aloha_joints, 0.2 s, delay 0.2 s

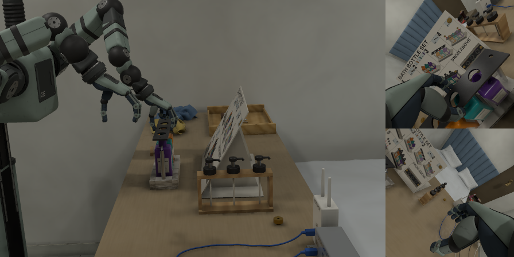R joints 150 73 54 110 73 -6 -60, 468 -367 307, -1 1 -100, 99 12 -1, 65, tips 13 1 104, 18 78 105, 3 78 105, -10 78 102. L joints 130 1 47 110 51 11 18, 503 36 173, 0 -1 -100, -100 -8 0, 44, tips 13 -11 105, 20 -67 106, 5 -67 105, -8 -36 47. Torso joints 751. Base. Camera 798 -1595 603, -11 96 -26, 99 11 -5
[2.263, 0.023, 0.827, 1.924, 0.893, 0.184, 0.320, 0.54, 0.013, -0.011, 0.105, 0.020, -0.067, 0.106, 0.005, -0.067, 0.105, -0.008, -0.036, 0.047, 2.626, 1.278, 0.948, 1.919, 1.280, -0.105, -1.051, 0.80, 0.013, 0.001, 0.104, 0.018, 0.078, 0.105, 0.003, 0.078, 0.105, -0.010, 0.078, 0.102, 0.751, 0.000, 0.000, 0.000]

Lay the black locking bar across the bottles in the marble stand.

[2.250, 0.015, 0.821, 1.913, 0.894, 0.189, 0.326, 0.36, 0.013, -0.021, 0.104, 0.020, -0.062, 0.105, 0.005, -0.061, 0.104, -0.008, -0.036, 0.047, 2.626, 1.278, 0.948, 1.919, 1.280, -0.105, -1.052, 0.80, 0.013, 0.001, 0.104, 0.018, 0.077, 0.105, 0.003, 0.078, 0.105, -0.010, 0.078, 0.102, 0.751, 0.000, 0.000, 0.000]
